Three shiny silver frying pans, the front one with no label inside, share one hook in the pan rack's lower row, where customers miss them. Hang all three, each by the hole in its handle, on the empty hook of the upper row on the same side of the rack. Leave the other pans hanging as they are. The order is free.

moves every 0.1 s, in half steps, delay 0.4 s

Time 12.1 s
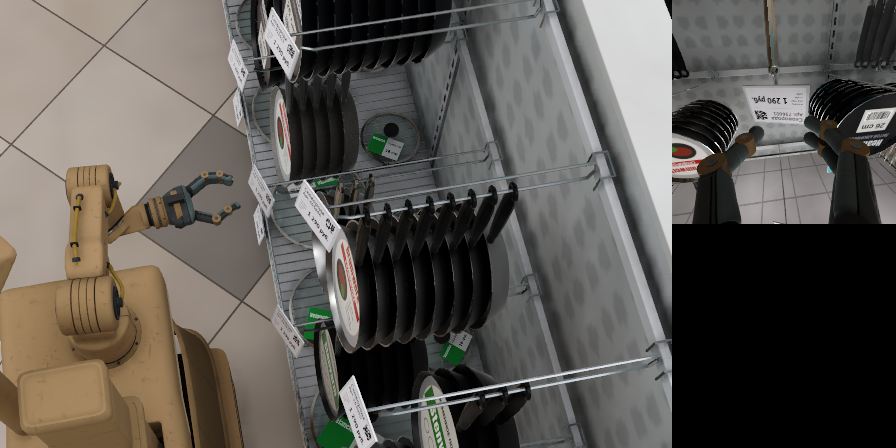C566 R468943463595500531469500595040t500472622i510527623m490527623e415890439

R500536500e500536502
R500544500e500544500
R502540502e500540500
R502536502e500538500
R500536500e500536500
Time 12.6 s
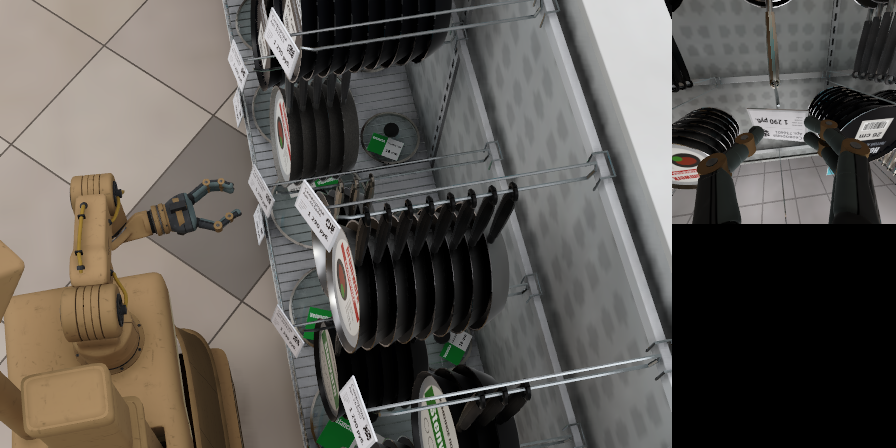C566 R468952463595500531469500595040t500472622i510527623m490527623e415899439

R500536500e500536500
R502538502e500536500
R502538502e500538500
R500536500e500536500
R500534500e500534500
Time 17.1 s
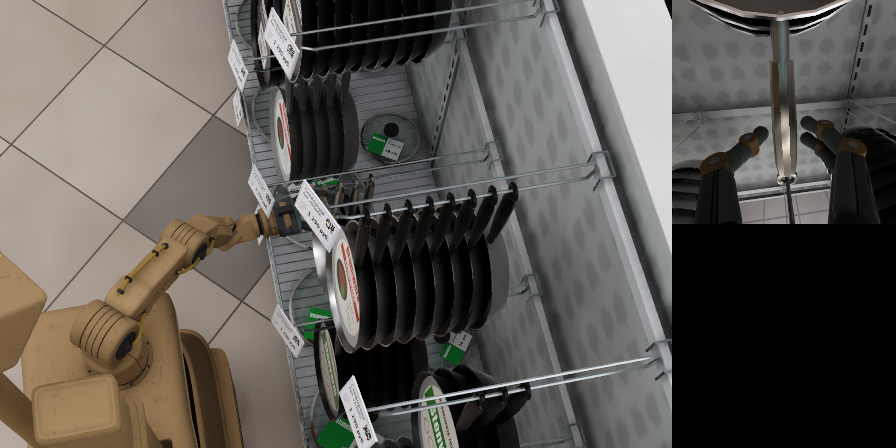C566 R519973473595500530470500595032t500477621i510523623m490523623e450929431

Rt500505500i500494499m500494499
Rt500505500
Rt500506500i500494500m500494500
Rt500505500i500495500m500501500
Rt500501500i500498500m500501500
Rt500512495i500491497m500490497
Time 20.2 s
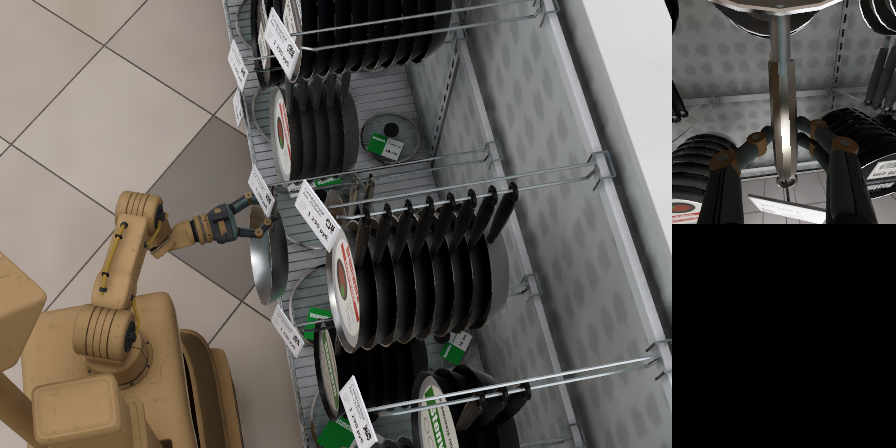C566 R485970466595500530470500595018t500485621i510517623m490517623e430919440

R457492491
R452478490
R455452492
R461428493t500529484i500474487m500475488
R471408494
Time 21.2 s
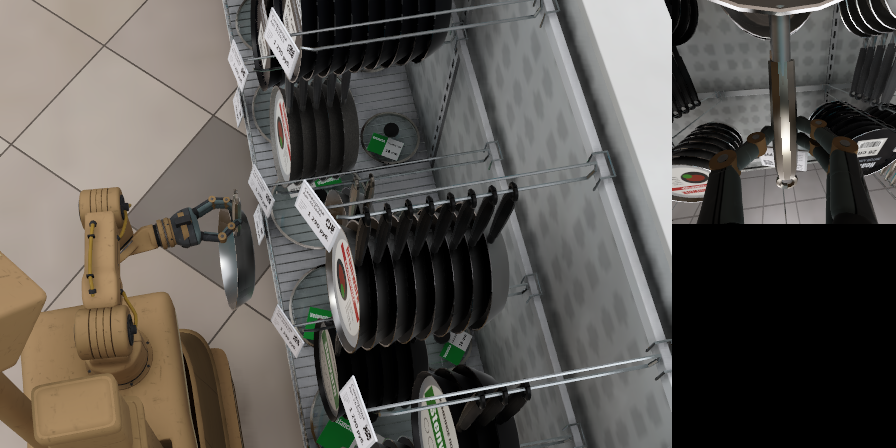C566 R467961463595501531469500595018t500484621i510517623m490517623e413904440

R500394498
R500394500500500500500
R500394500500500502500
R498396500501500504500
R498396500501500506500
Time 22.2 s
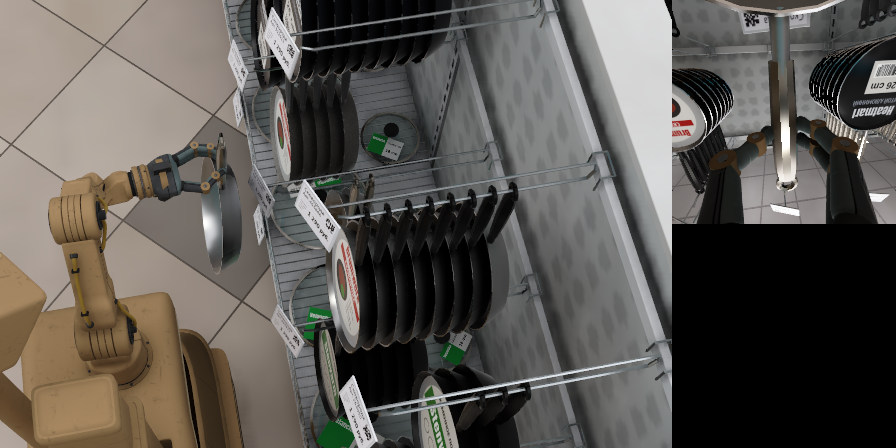C566 R465903462595507531469499595018t500484621i510516623m490517623e418859407

R525396507499500504500
R533402508499500504500
R544416511
R552432512500500500500
R550450512500500500500
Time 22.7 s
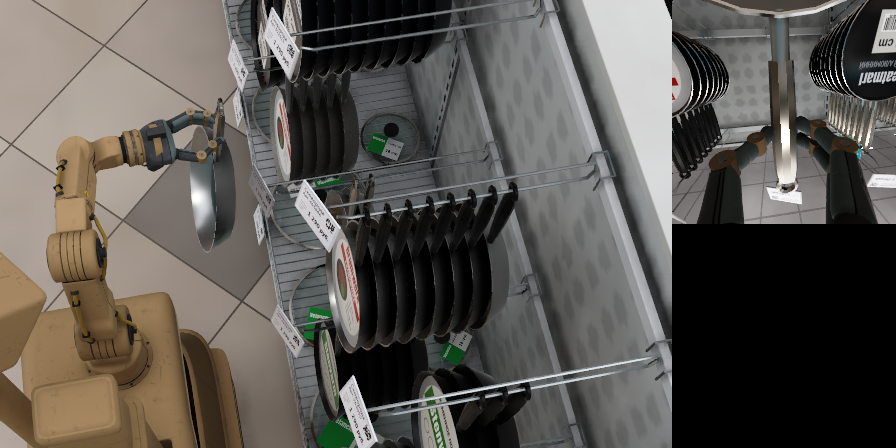C566 R467874462594515530470498595018t500484621i510516623m490517623e421854393

R544464511
R536478510
R529488506
R517494504
hold
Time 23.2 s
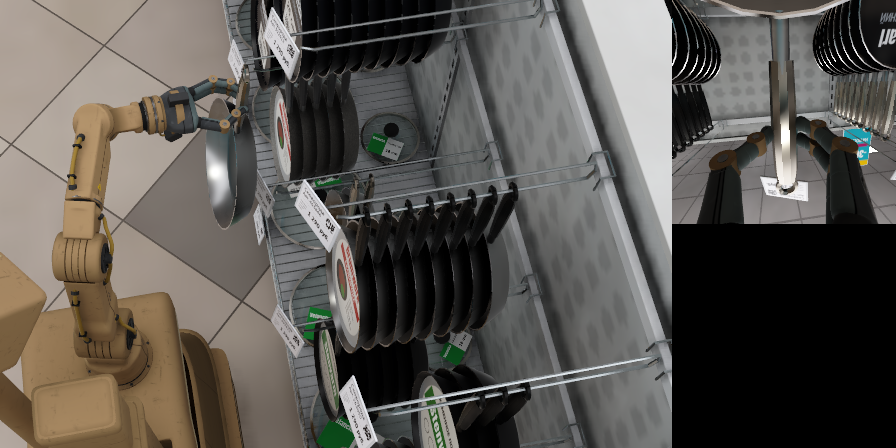C566 R479856465594518530470498595018t500484621i510516623m490516622e423855396

hold
R508500501
R521500503
R529498506
R531496506
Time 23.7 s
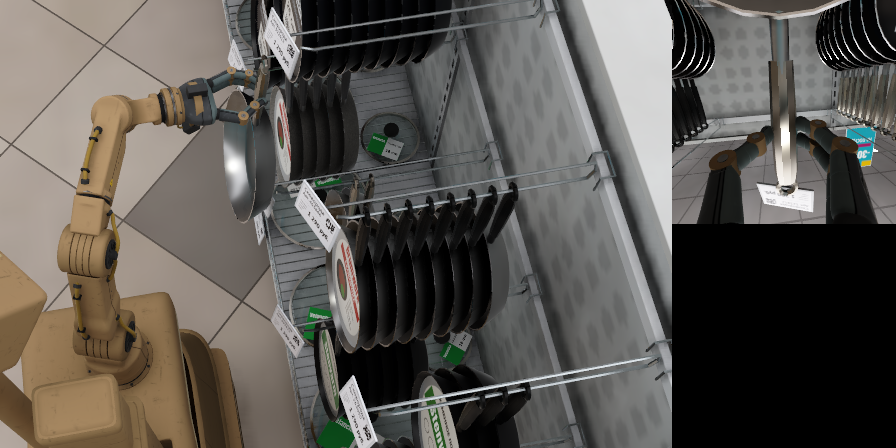C566 R484853466594517530470499595018t500484621i510516623m490516622e424855397

R533492508500500498500
R533486508501500496500i500473486
R527476507503500494500
R519468504503500490500
R512466502502500488500
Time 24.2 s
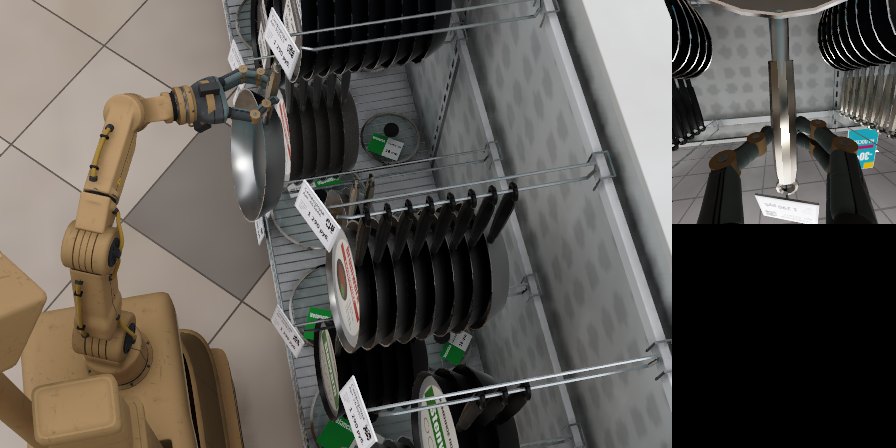C566 R491853467594517530470499595018t500484621i510516623m490516622e426856400

R512468502503500490500
R519484504501500492500
R527500505501500494500
R535512508501500494500
R544516511501500494500
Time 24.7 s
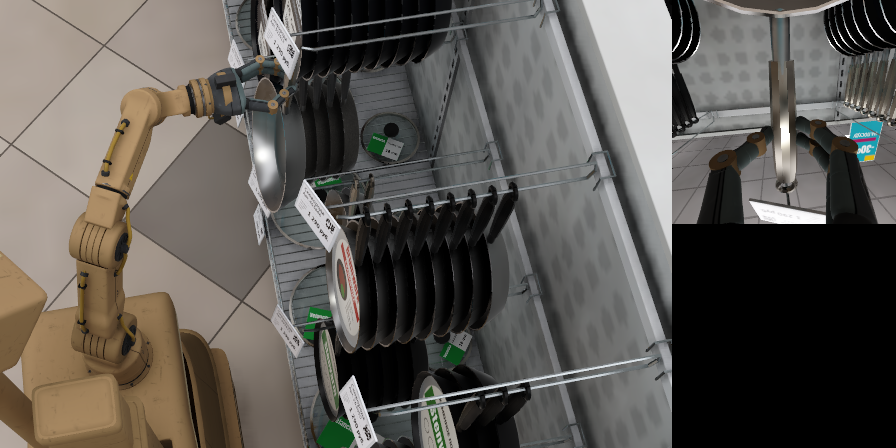C566 R497846469595509530470499595018t500484622i510516623m490516622e428857403

R552514512
R556508511502500498500
R558502513
R558498513500498498500
R554496511499498496500
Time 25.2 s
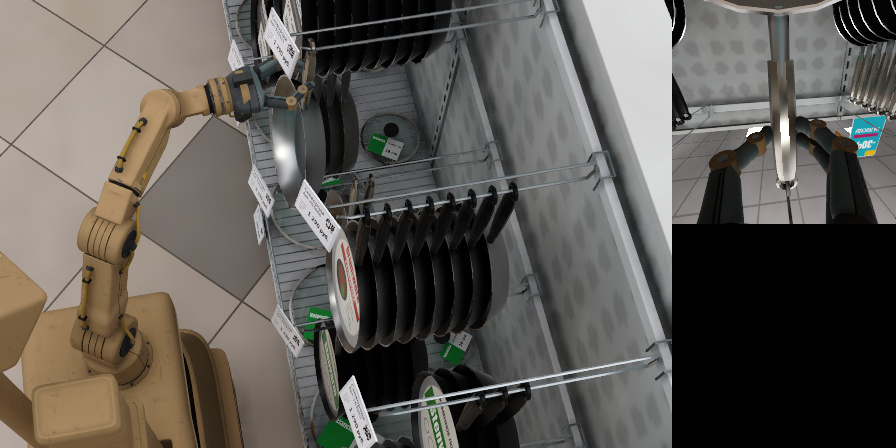C566 R506848471595503530470500595018t500484622i510516623m490516622e433860407

R545496508e534540530
R533496508
R523498505
R515506504
R506512501
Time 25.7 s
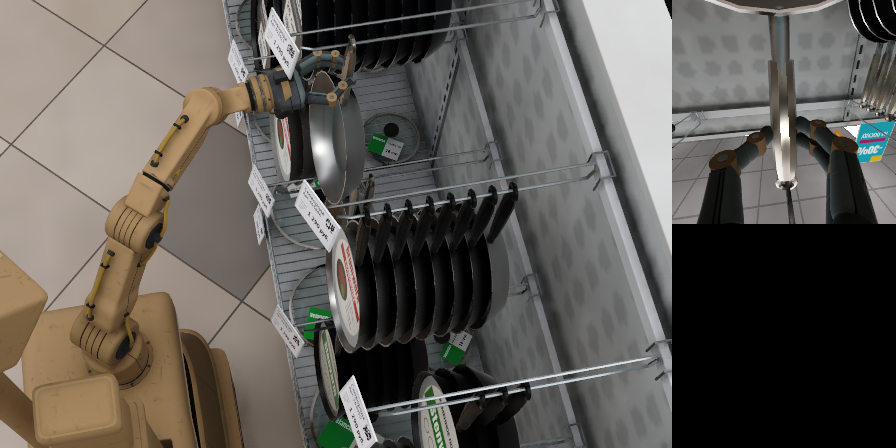C566 R522849474595501531469500595018t500484622i510516623m490516622e442868415

R500510500
hold
hold
R500500500
R500498500
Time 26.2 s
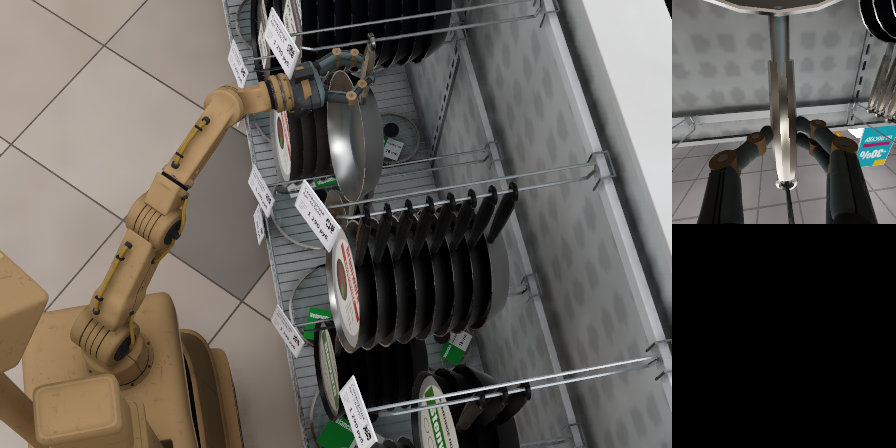C566 R527850475595500531469500595018t500484622i510516623m490516622e445871417

hold
hold
hold
hold
hold
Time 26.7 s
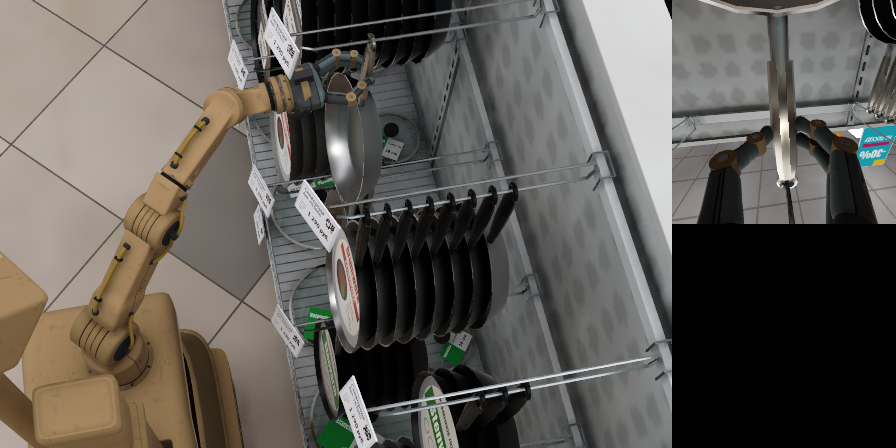C566 R527850475595501531469500595018t500484622i510516623m490516622e445871417

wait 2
Rt500528485i500475487m500477490
R500500500t500514494i500487495m500488496
Rt500499500i500500501m500499500
Ri500501500m500501500
Rt500499500i500502500m500502500
Rt500499500m500502500
Rt500498500i500503500m500503500
Rt500491500i500509500m500509500
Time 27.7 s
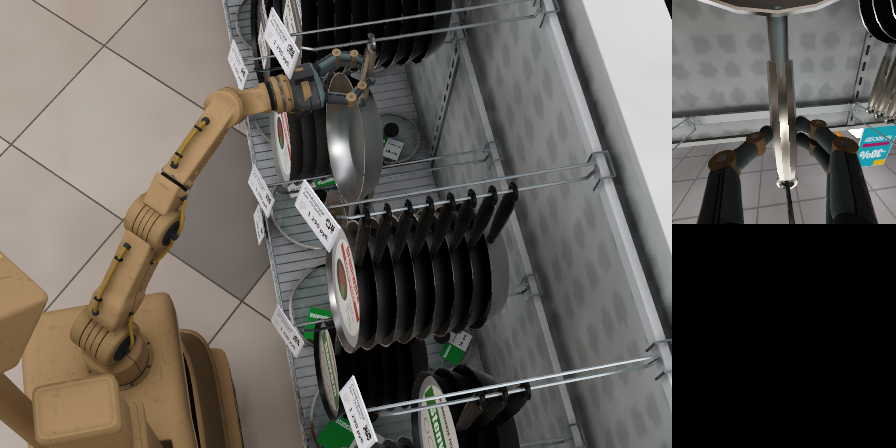C566 R527851475595500531469500595021t500482622i510517623m490517623e445871417

Rm500507500
Ri500506500
hold
hold
hold
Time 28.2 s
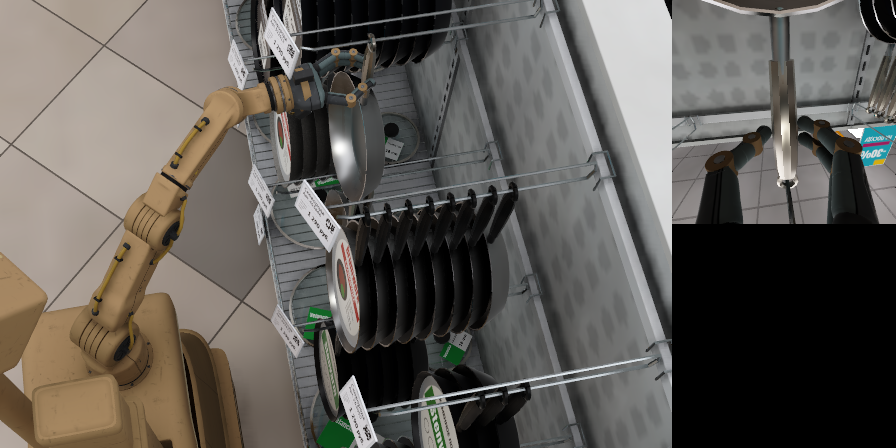C566 R527850475595500531469500595033t500476622i510523623m490524623e445871417

R488500500
R467502494
R440504488
R413506483
R403520480
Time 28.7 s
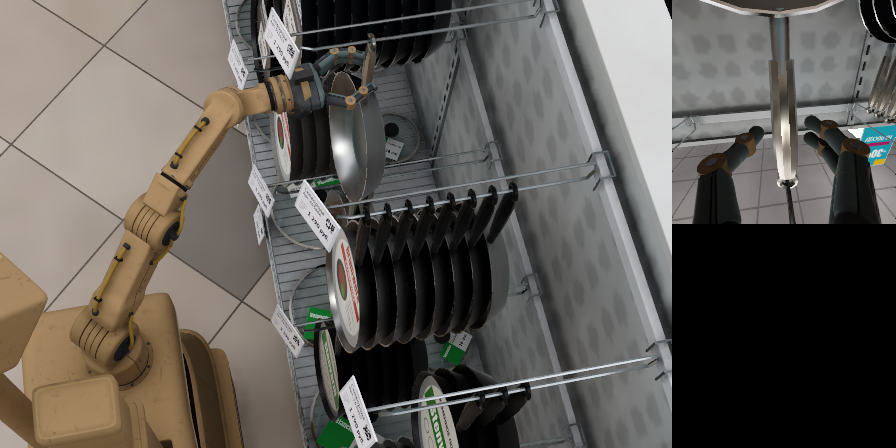C566 R527851475595500531469500595040t500472622i510527623m490527623e444870416

R405540482
R417562484
R432580487
R442592489
R444594491
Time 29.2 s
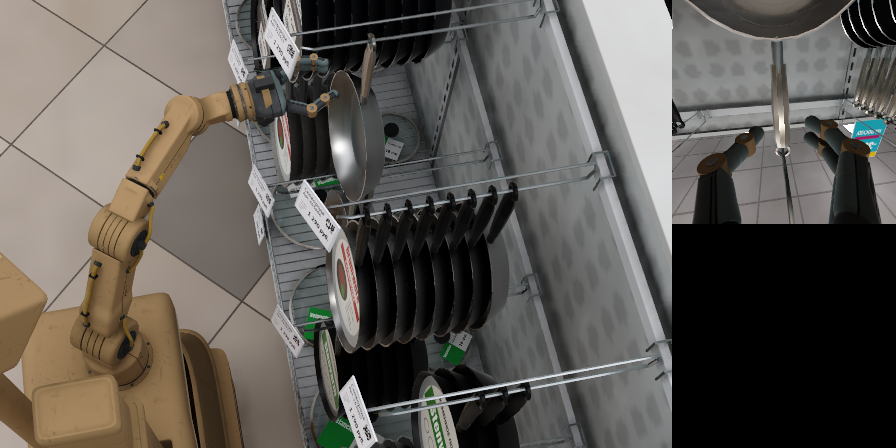C566 R507854471595500531469500595040t500472622i510527623m490527623e430858403

R444596491
R446596491
R448596490
R450598490
R457602491
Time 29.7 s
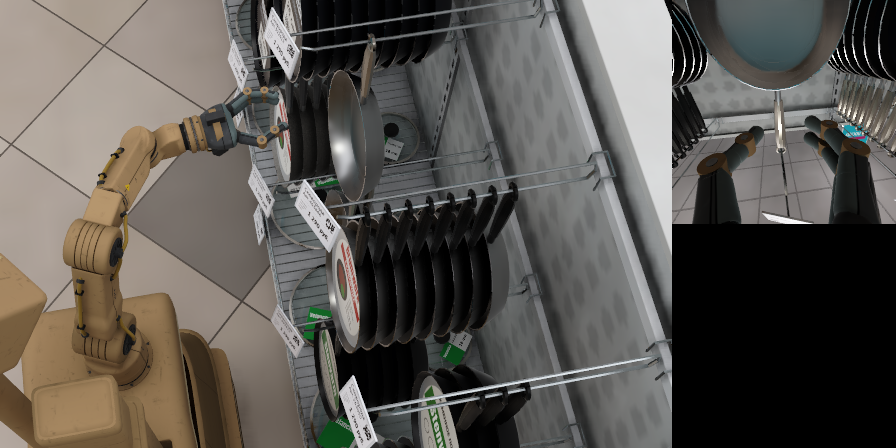C566 R488876467595499531469500595040t500472622i510527623m490527623e425857401

R463604495
R471604496
R479606497
R486608498
R492610501
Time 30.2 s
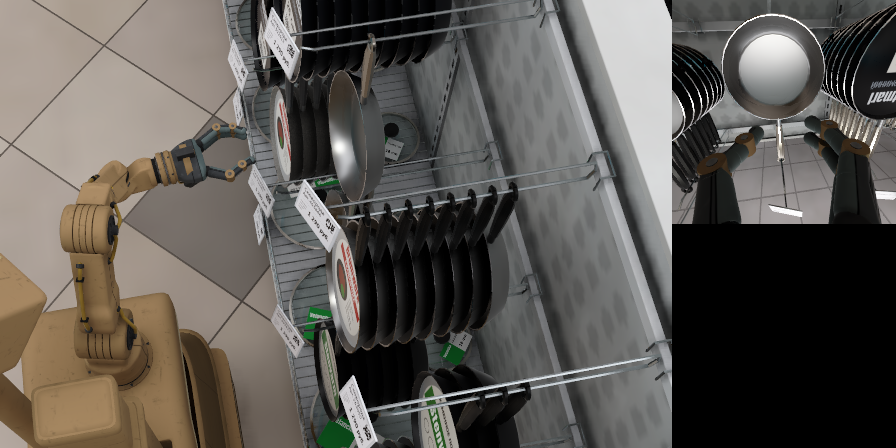C566 R475902464595500531469500595040t500472622i510527623m490527623e421863414

R498610500
R502608500
R502608500
R502610502
R508608503
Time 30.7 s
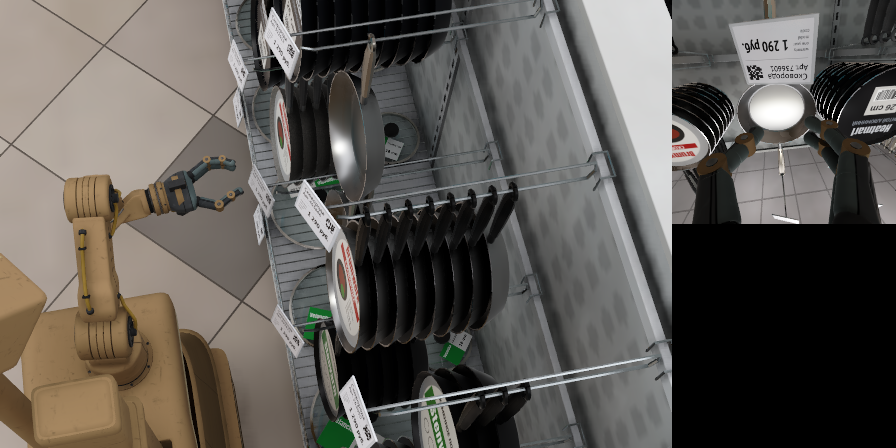C566 R470932463595499531469500595040t500472622i510527623m490527623e417883433

R521604503
R545586508498500502500
R572562515
R591536521
R602514521
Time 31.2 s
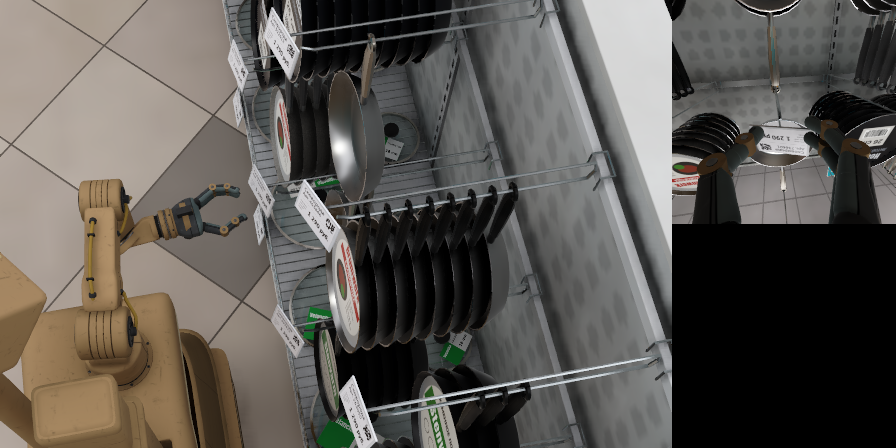C566 R471961464595499531469500595040t500472622i510527623m490527623e418911441

R606502523
R608500523
R608500523
R606500525
R587500521
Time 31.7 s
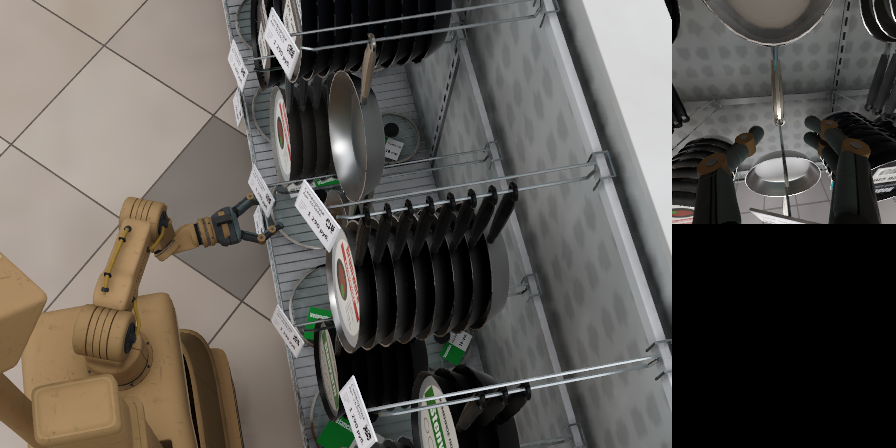C566 R493973468595500530470500595040t500472622i510527623m490527623e438922438

R560498512
R533498508
R519498506
R509500505
R504500501
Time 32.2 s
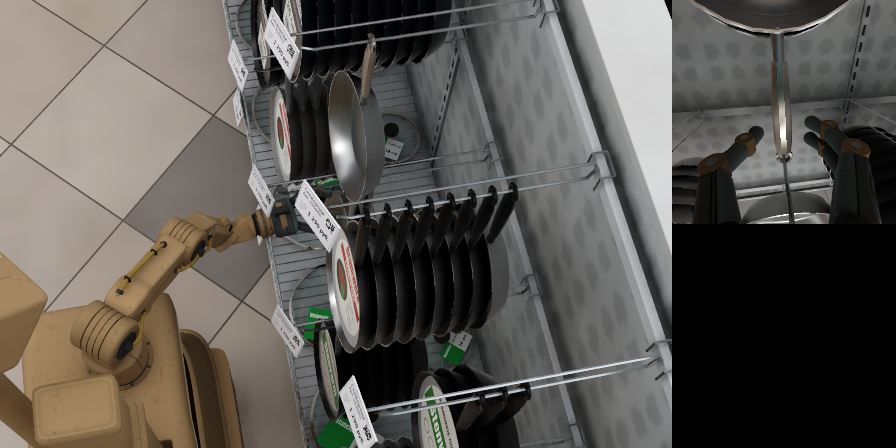C566 R519973473595500530470500595040t500472622i510527623m490527623e450930430

hold
hold
R502500502i500499500m500499500
R506500503t500501500
R512500502t500509498i500493499m500493499
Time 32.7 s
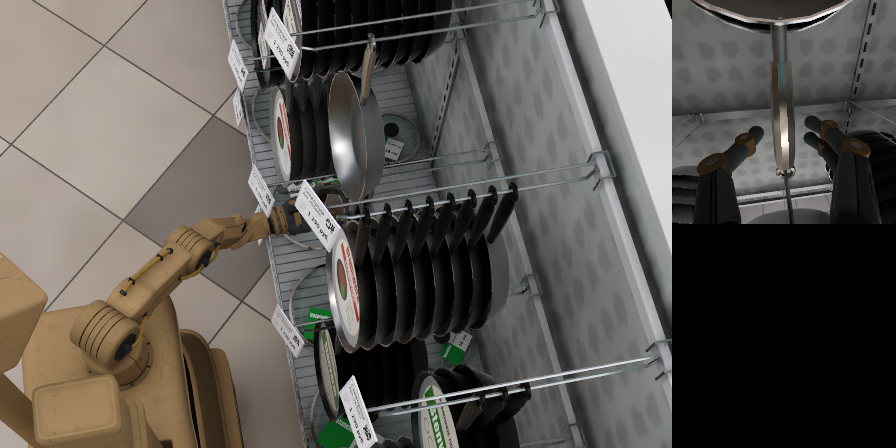C566 R523973474595500531469500595040t500472622i510527623m490527623e451931429

R517500504t500502500i500498500m500498500
R515500504t500507499i500494499m500494499
R508500503t500516495i500486496m500486496
Rt500499500i500500501m500501500
Rt500494502i500504501m500504501
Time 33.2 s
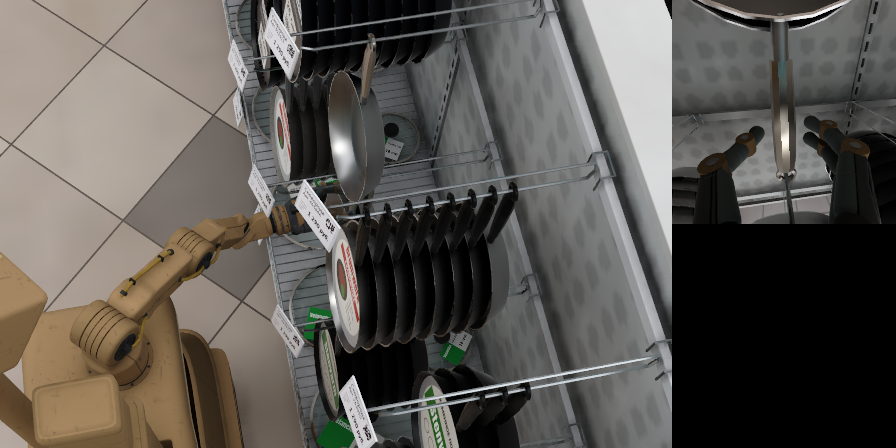C566 R525973475595500531469500595033t500476621i510524623m490524623e452933428

Rt500501501i500499501m500499501
Rt500517494i500487496m500487496
Rt500529486i500477491m500477491
Rt500499501i500499500m500499500
Rt500510497i500491498m500491498
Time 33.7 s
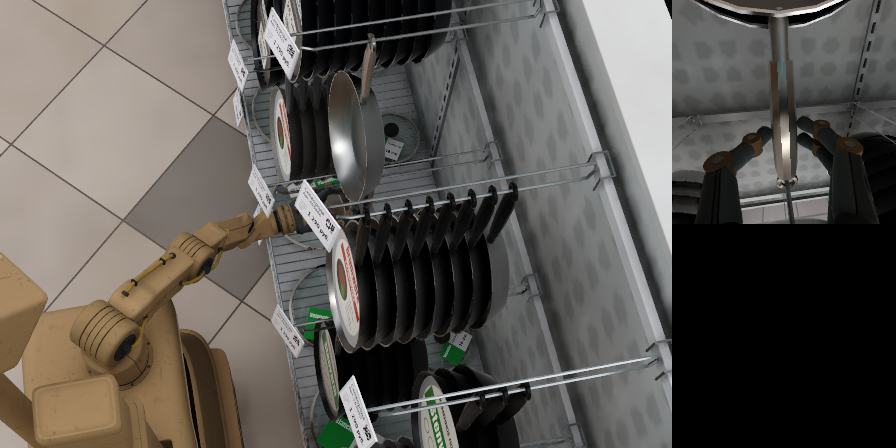C566 R527973475595500531469500595029t500478622i510521623m490522623e452934427

Rt500522489i500482493m500482493
R500498500t500529483i500476489m500477490
R500492500t500528484m500477490
R500486502t500528484i500476489m500476490
R500486502
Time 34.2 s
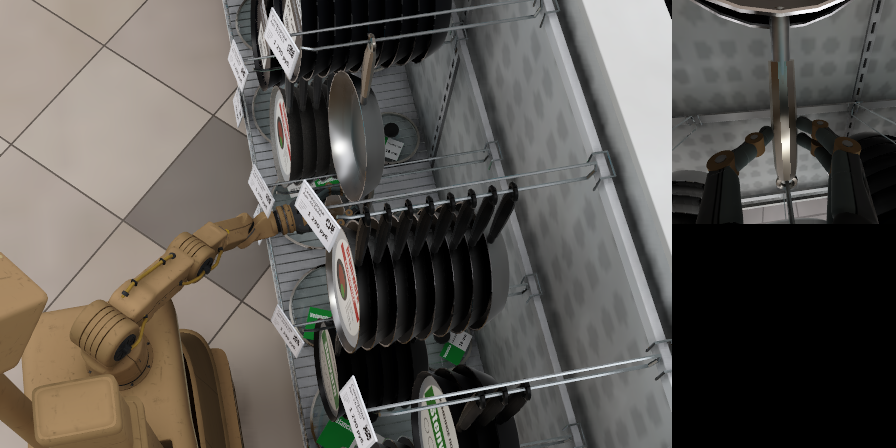C566 R527973475595500531469500595020t500484621i510517623m490518622e452934427

hold
R500492500
hold
R500496500
R498498500
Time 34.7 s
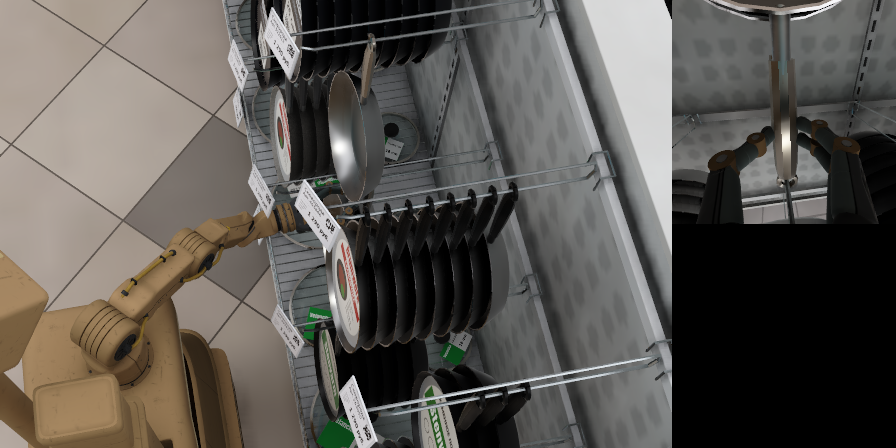C566 R527971475595500531469500595018t500485620i510517622m490517622e452931428

R485498496
R469496494
R453496492
R440498488
R425498483
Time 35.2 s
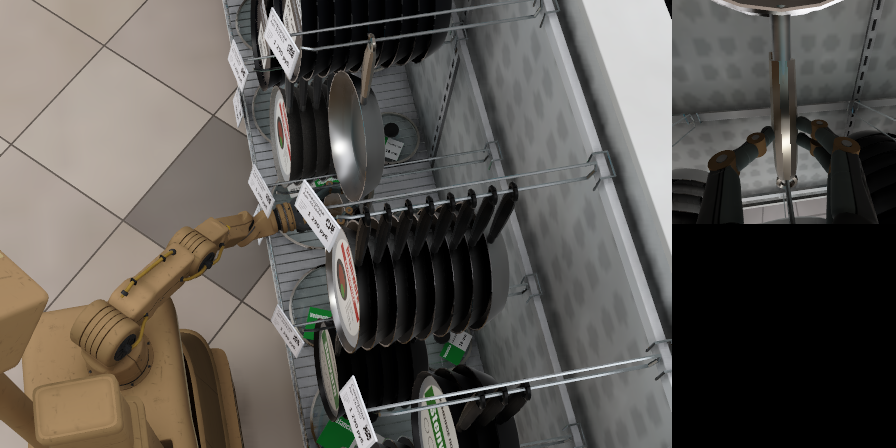C566 R526971475595500531469500595018t500485620i510517622m490517622e452930429

R413498483
R411498483
R415496483
R425490483
R436486486
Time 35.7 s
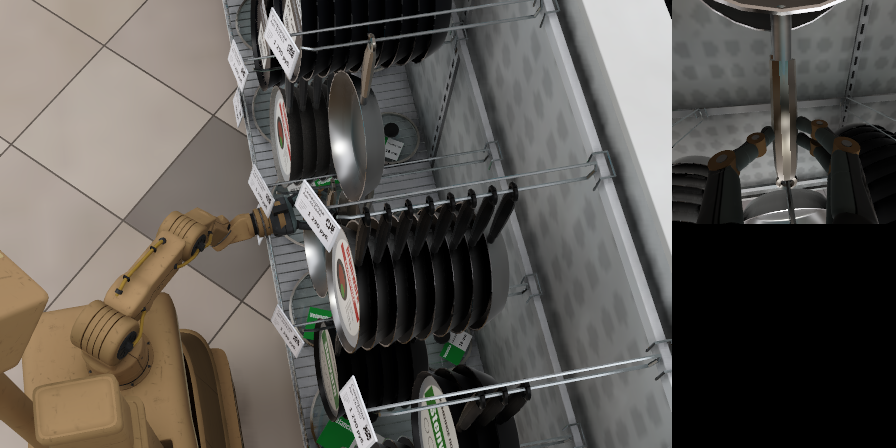C566 R510971472595501531469500595018t500485620i510517622m490517622e445921435

R450484488
R461488491
R471516494
R477544497
R477546495
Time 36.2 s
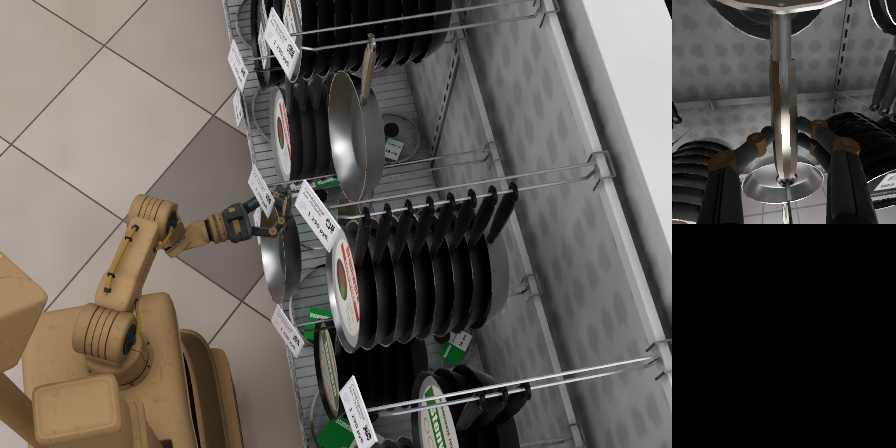C566 R490969467595501531469500595018t500485620i510517622m490517622e433916440

R473532493
R467516494
R463502493
R461486491
R461468491
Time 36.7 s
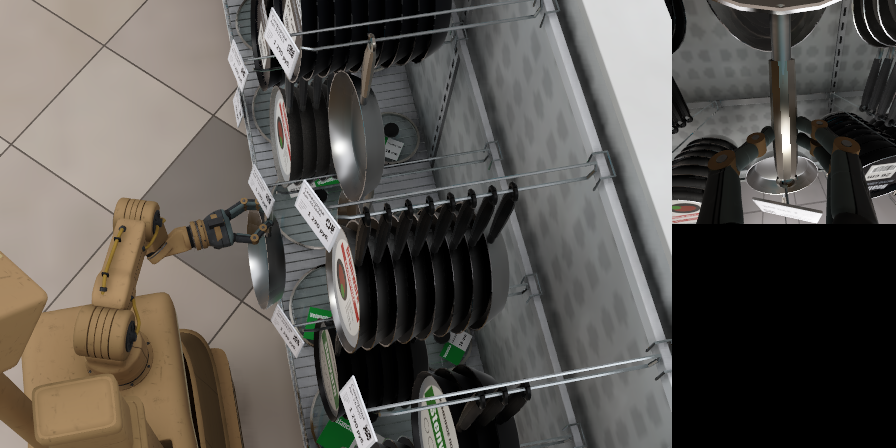C566 R482976466595500531469500595018t500485620i510517622m490517622e427924439

R463442493
R469418494
R475402495
R483394496
R490390497
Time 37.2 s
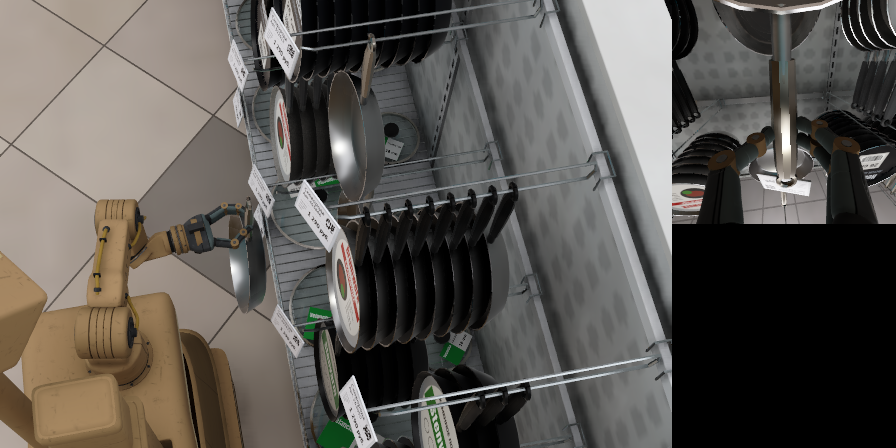C566 R471973464595501531469500595018t500485620i510517622m490517622e417918440

R494390499
R498394500
R500396500
R500396500502502500500
R500396500500500502500
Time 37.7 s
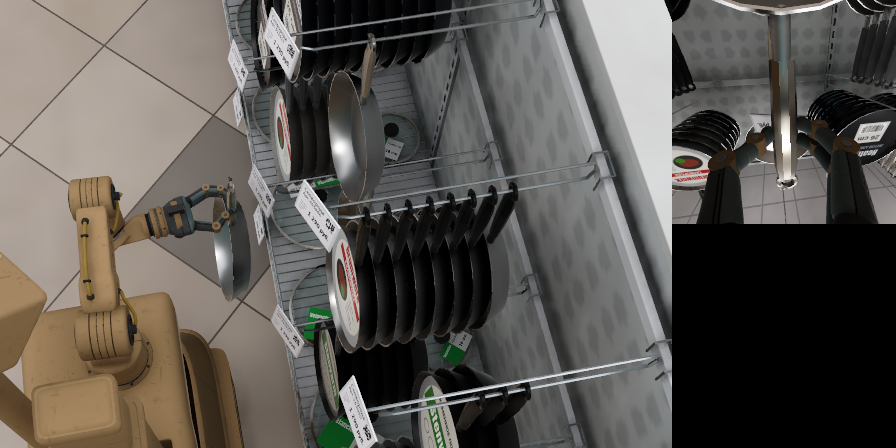C566 R466946463595501531469500595018t500485620i510517622m490517622e413890436

R500396498501500504500
R498396498501500504500
R498396500499500504500
R498398500499500504500
R500396500501500506500
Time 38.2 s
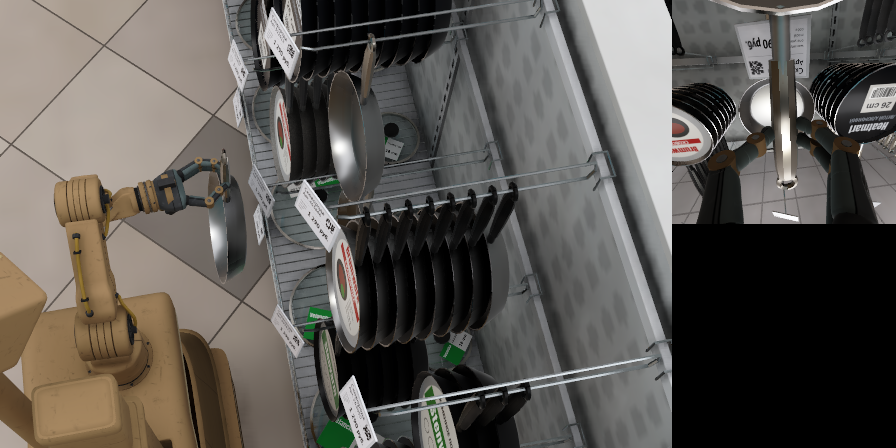C566 R466918462595503531469500595018t500485620i510517622m490517622e416867419

R502396502501500506500
R508396503499500506500
R515396504499500506500
R523398505499500506500
R533404508499500504500
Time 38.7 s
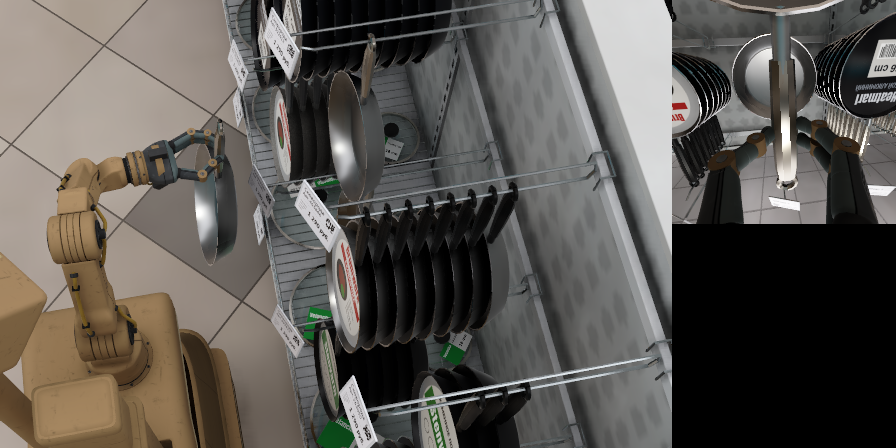C566 R465890462595510531469499595018t500485620i510517622m490517622e419856399

R544416511498500502500
R552430512t500527485m500476489
R550450512500500500500
R544464511
R536478510
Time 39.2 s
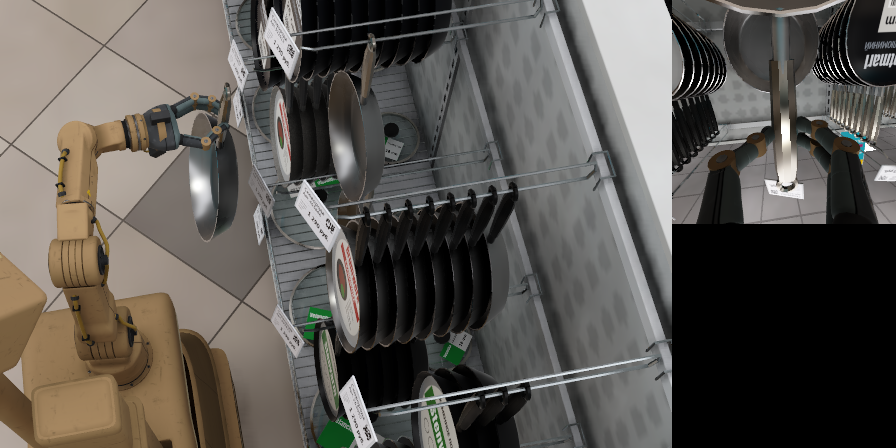C566 R471864463594517530470498595018t500485620i510517622m490517622e422855393

R529488506
R517494504
R504498501
hold
hold
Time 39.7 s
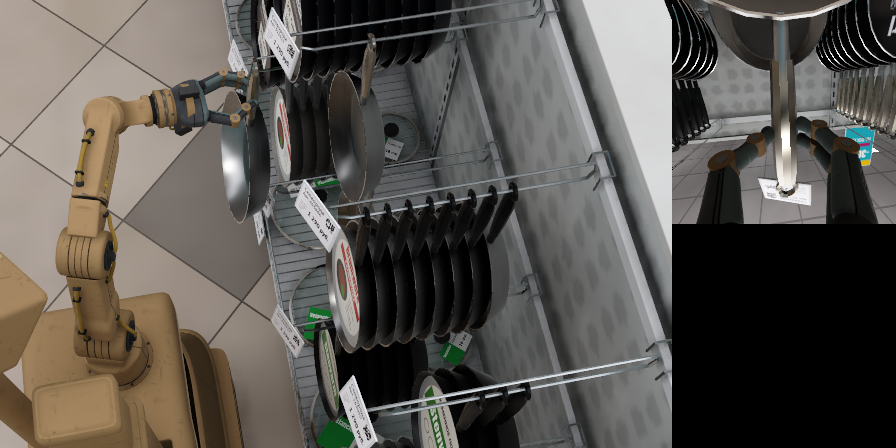C566 R483854466594517530470498595018t500485620i510517622m490517622e424856398

R510500503
R521500503
R527500505
R531498506
R533494508
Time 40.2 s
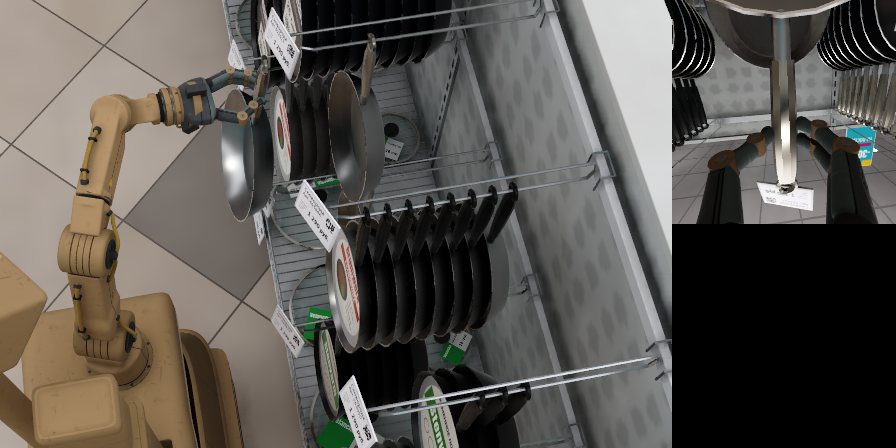C566 R484853466594517530470498595018t500485621i510517622m490517622e424856398

R533486508501500496500
R527476505501500492500
R519468504503500490500
R512464502503498490500
R512468502503500490500
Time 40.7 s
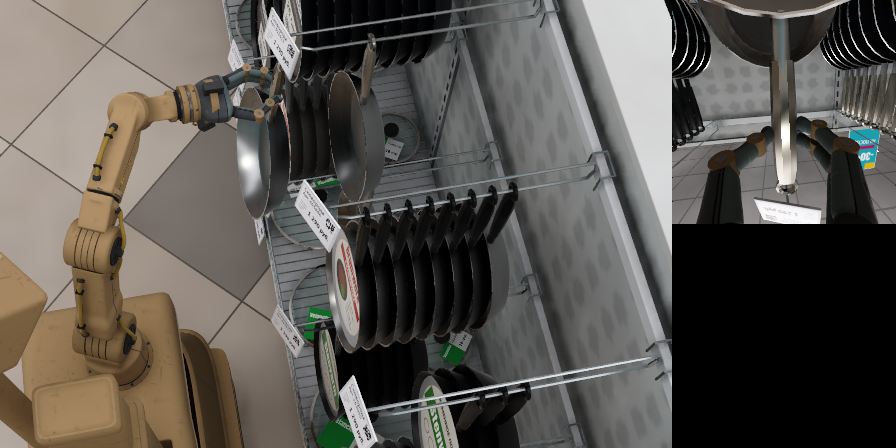C566 R492853468594517530470498595018t500485621i510517622m490517622e427857401

R519482504503500490500
R525498507501500492500
R533510506501500494500
R541516509501500496500
R550514510501500496500
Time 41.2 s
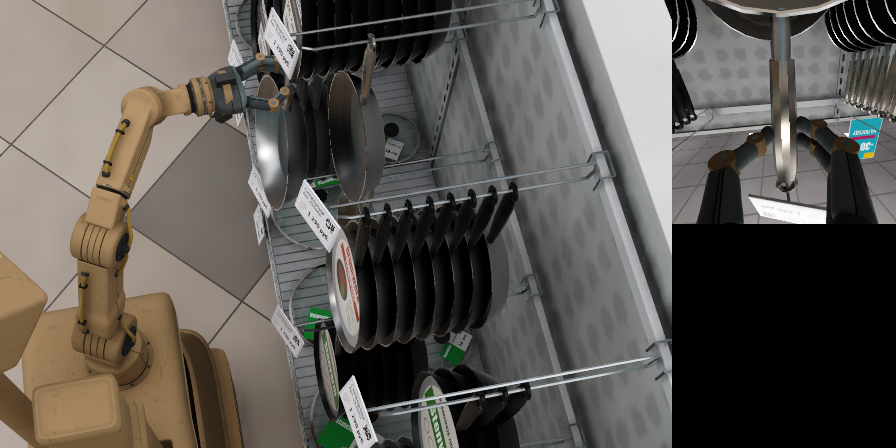C566 R498845469595507530470499595018t500485621i510517622m490517622e429858404

R552508510
R548502510502500498500
R541498509
R531498506500500498500
R523500505
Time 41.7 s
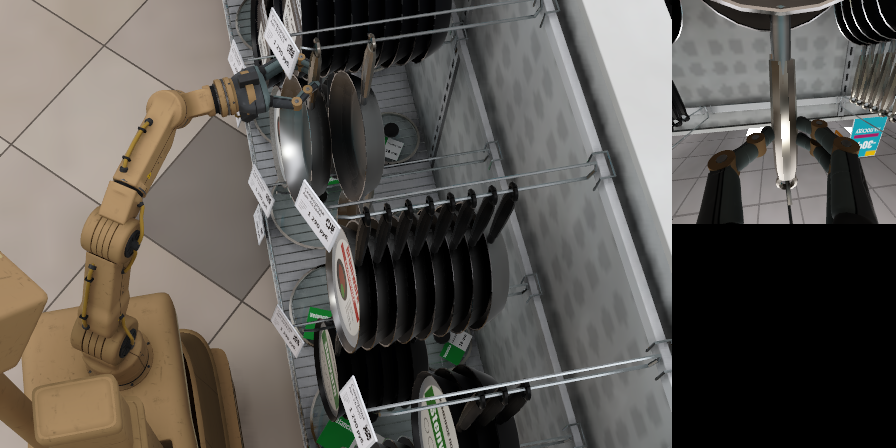C566 R509848471595502530470500595018t500485621i510517622m490517622e434861408

R514506502500500498500
R506512501
R500508500
R498502500
hold
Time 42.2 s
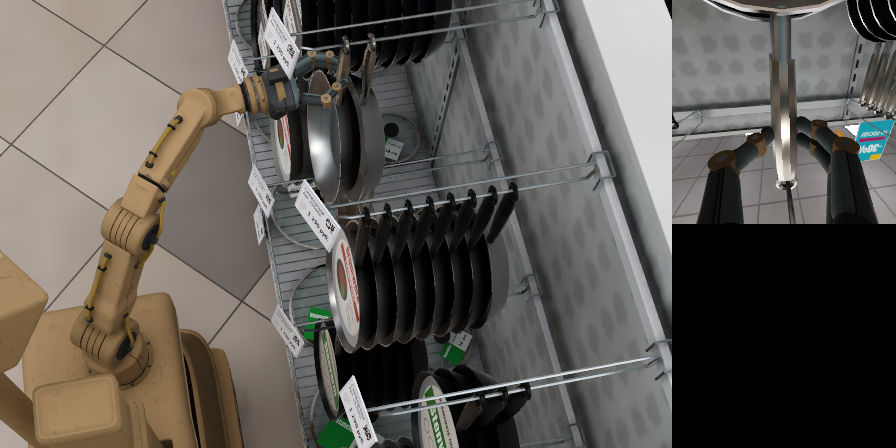C566 R518849473595501530470500595018t500485621i510517622m490517622e439865412

hold
R500498502
hold
R500498500
hold
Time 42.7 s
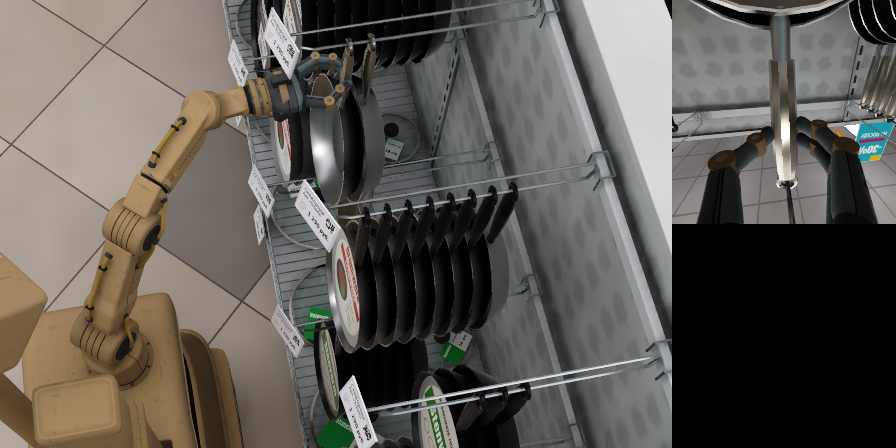C566 R519850473595500530470500595018t500485621i510517622m490517622e438864412

hold
hold
hold
hold
Rt500526486i500477490
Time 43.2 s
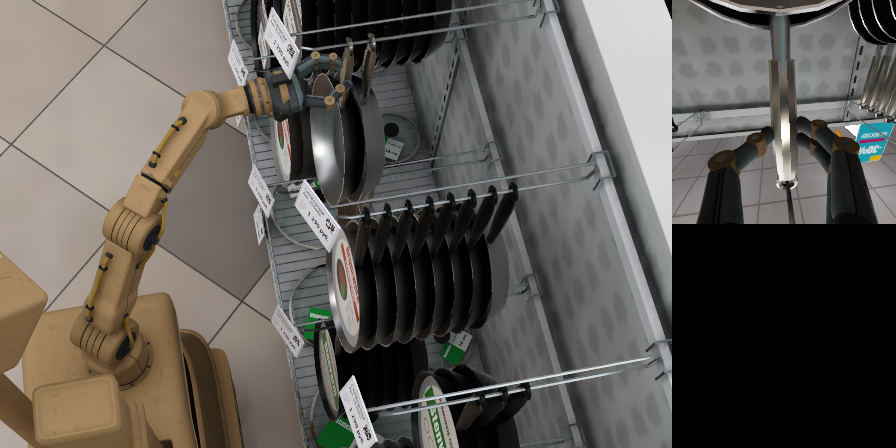C566 R519850473595500530470500595018t500485621i510517622m490517622e439864412

R500500502t500513495i500488496m500488496
Rt500499500i500500501m500500501
Ri500501500m500501500
Rt500499500i500502500m500502500
Rt500499499i500502499m500502499
Rt500498500i500503500m500503500
Rt500491500i500507500m500507500
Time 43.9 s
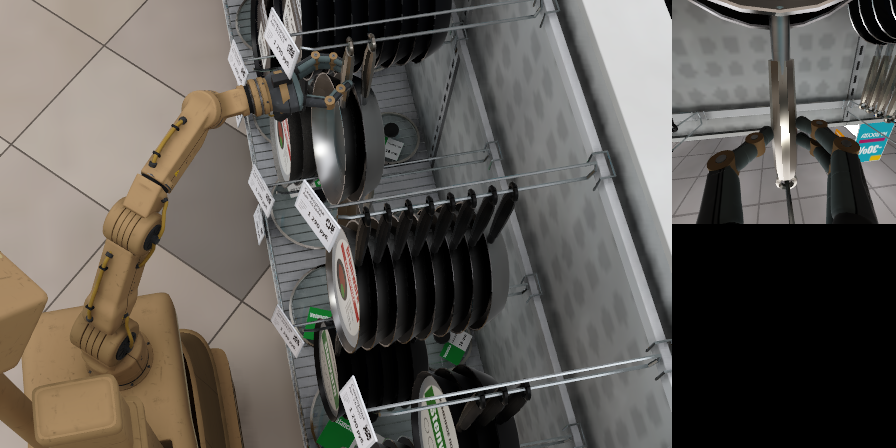C566 R519850473595500530470500595022t500482621i510518623m490518623e439865412

Rt500492501
Rt500493501i500505500
Ri500503500m500503500
hold
hold
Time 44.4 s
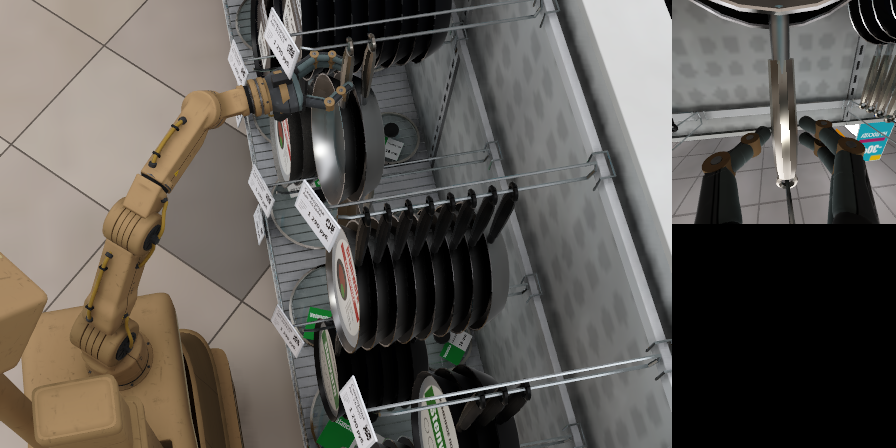C566 R519850473595500530470500595034t500476621i510524623m490524623e439865412

R486502498
R467504492
R440514488
R417530484
R413552483
R426576485
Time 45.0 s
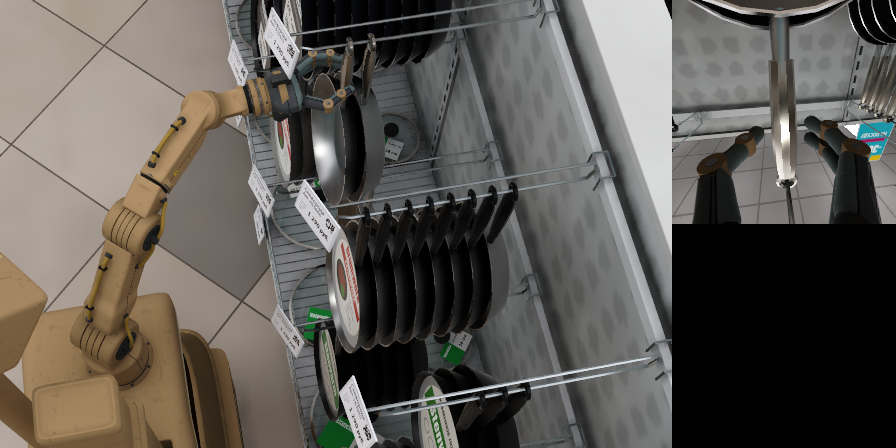C566 R516851473595500530470500595040t500473622i510527623m490527623e436862410

R436590488
R442596489
R444598489
R444598489
R444598491
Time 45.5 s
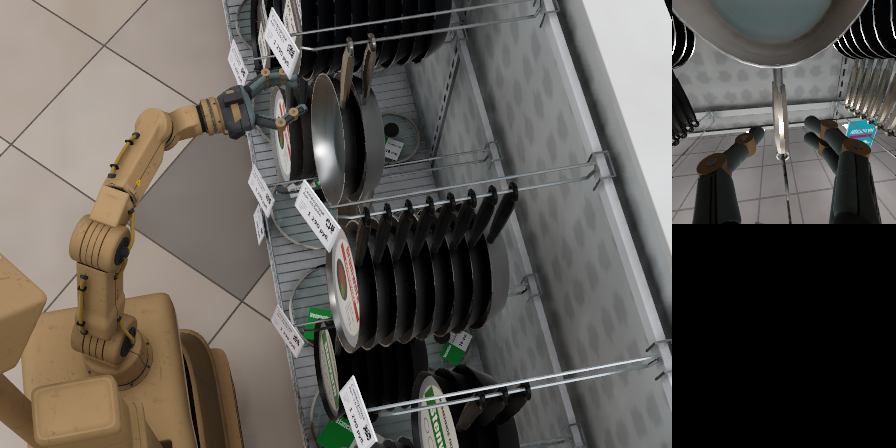C566 R496864468595500531469500595040t500472622i510527623m490527623e427857400

R446600491
R455604492
R461608493
R469610494
R477610495
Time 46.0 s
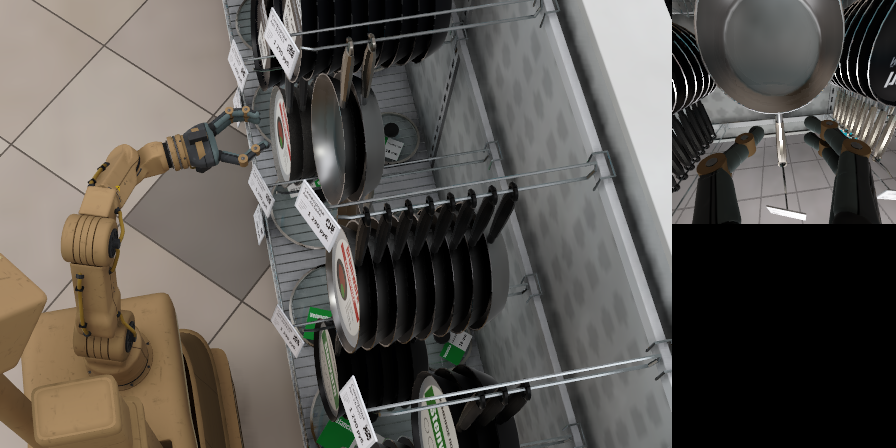C566 R480890465595499531469500595040t500472622i510527623m490527623e423859406

R486610498
R492612501
R496612501
R500612500
R502612500
